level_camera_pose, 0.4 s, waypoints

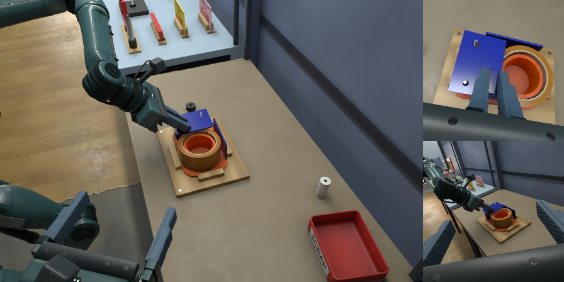R -121 360 251, 24 7 97, 97 -1 -24, 110. L -83 527 607, 67 72 20, 29 0 -96, 12. Base. Camera 617, -2 69 72, 100 3 0
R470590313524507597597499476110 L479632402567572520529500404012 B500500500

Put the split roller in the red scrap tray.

R471591318523510597597504476070 L479629402567572520529500404000 B499500500
